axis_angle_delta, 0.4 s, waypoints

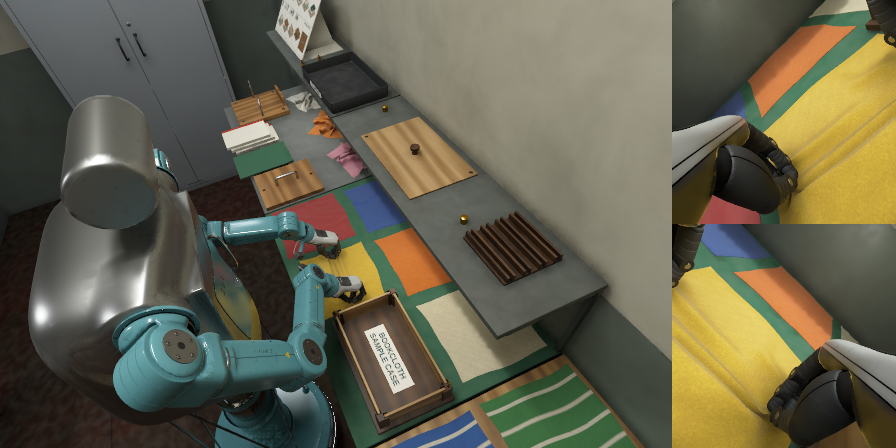R 408 66 15, 1 0 -100, 100 1 1, 0, tips 12 41 121, 20 48 123, 4 53 122. L 409 251 14, 1 0 -100, -100 0 -1, 0, tips 17 -50 120, 21 -57 124, 4 -47 121. Base. Camera 248 -571 1064, 16 66 -73, 93 -36 -12

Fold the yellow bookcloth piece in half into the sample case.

right position: 0.0 -0.2 -0.5; rotation: -0.80 0.55 -0.24 0.4; thumb: 0.5 1.9 -0.8; index: -0.1 -1.5 -0.7; middle: 0.0 -0.5 -0.1
left position: 0.0 0.3 -0.2; rotation: 0.60 0.75 0.27 0.4; thumb: 0.1 -1.4 -0.7; index: -0.1 1.2 -0.5; middle: 0.0 0.3 -0.1
base: 0.0 0.0 0.0
